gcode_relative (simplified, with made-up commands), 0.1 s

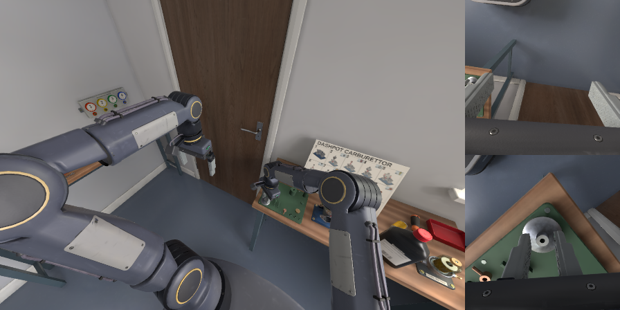R 516 75 28, 0 0 -100, 64 77 0, 26. L 331 315 338, 0 0 -100, 0 100 0, 110. Base. Camera 47 38 742, 66 32 -68, 44 -90 0

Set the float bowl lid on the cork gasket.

G4 P0
